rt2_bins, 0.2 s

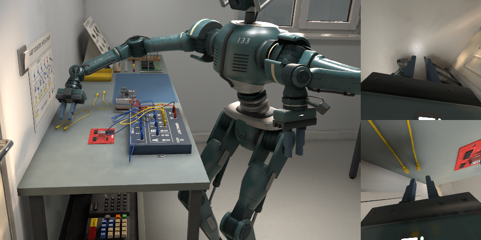R 602 -440 54, 51 50 -70, -68 73 2, 26. L 330 463 180, 4 17 -99, 97 -26 -1, 26. Base. Camera 1180 989 628, -60 -72 -36, -78 63 4

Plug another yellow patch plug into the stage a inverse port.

0 128 127 120 129 127 127 196 128 128 128 128 128 128 194 128 128 128
